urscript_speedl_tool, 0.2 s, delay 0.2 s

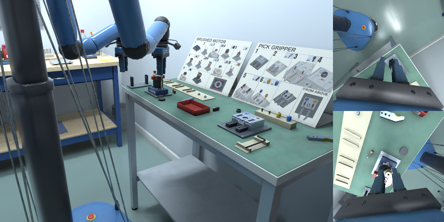R -23 258 1223, 0 100 0, -35 0 -94, 23. L -234 275 1365, 0 100 0, 28 0 96, 23. Base. Camera 380, 0 36 93, 100 -1 0

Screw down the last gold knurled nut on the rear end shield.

speedl(in_tool([0.002, 0.000, -0.004, -0.01, 0.00, -2.24]), a=5) # right
rq_move(192) # right
speedl(in_tool([0.000, 0.000, 0.000, 0.00, 0.00, 0.00]), a=5) # left
rq_move(192) # left
set_base([0.000, 0.000, 0.00])
